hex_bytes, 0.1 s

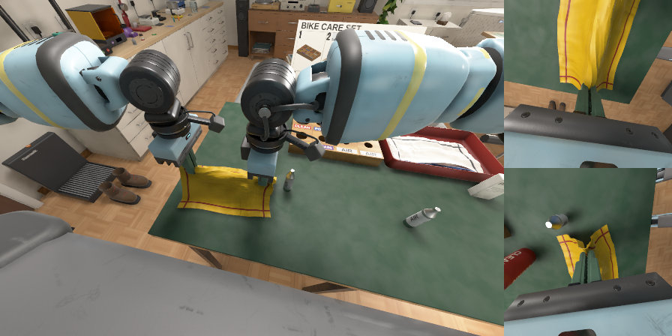R 26 329 223, 1 100 0, -20 0 -98, 2. L -150 330 258, 0 100 -1, -22 -1 -97, 2. Base. Head 12 52. Camera 417, 0 79 62, 100 0 0

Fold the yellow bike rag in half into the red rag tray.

8027FE794800800800FFF7F97FD79C800800800FFF800800800800800
